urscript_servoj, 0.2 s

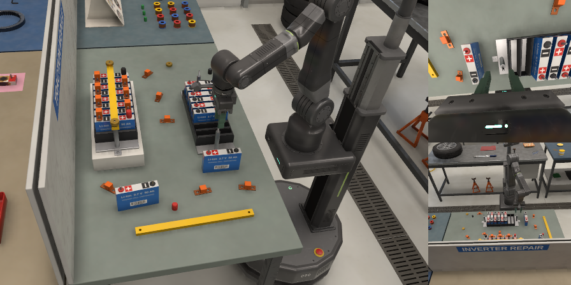R joints -21 15 96 -1 69 22, 441 72 146, 0 -2 -100, -1 -100 2, 40. Torso joints 407. Base. Camera 765 1121 1067, -21 -70 -68, -97 21 8
servoj([-0.3647, 0.2681, 1.6784, -0.0149, 1.2023, 0.3771])
rq_move(163)
set_torso([0.407])
set_base([0.000, 0.000, 0.0000])

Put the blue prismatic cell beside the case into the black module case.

servoj([-0.4826, 0.3062, 1.6512, -0.0073, 1.1902, 0.4923])
set_base([0.000, 0.000, 0.0002])
